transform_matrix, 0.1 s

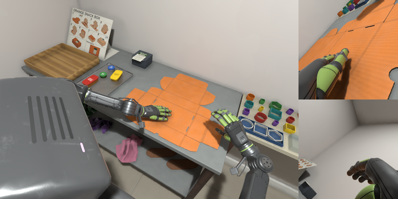R 589 -236 979, 55 75 -36, 0 44 90, 83, tips 15 -2 124, 21 96 125, 4 96 125, -12 97 122, -28 97 106. L 555 46 815, 18 -12 -98, -80 55 -22, 28, tips 55 -104 74, 27 -140 101, 5 -154 102, -17 -145 97, -39 -121 88. Base. Camera 24 -178 1564, 63 32 -70, 50 -86 6
right matrix: -0.835 -0.005 0.550 0.589 0.493 0.438 0.752 -0.236 -0.244 0.899 -0.364 0.979; gripper: 0.083; thumb: 0.015 -0.002 0.124; index: 0.021 0.096 0.125; middle: 0.004 0.096 0.125; ring: -0.012 0.097 0.122; little: -0.028 0.097 0.106
left matrix: -0.567 -0.804 0.176 0.555 -0.823 0.554 -0.124 0.046 0.002 -0.215 -0.977 0.815; gripper: 0.028; thumb: 0.055 -0.104 0.074; index: 0.027 -0.140 0.101; middle: 0.005 -0.154 0.102; ring: -0.017 -0.145 0.097; little: -0.039 -0.121 0.088
base: 0.000 0.000 0.000

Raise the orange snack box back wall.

right index: 0.021 0.097 0.125; little: -0.028 0.097 0.107
left matrix: -0.568 -0.804 0.175 0.555 -0.823 0.554 -0.124 0.045 0.002 -0.214 -0.977 0.809; thumb: 0.056 -0.103 0.075; index: 0.026 -0.142 0.098; middle: 0.005 -0.153 0.102; little: -0.040 -0.123 0.085
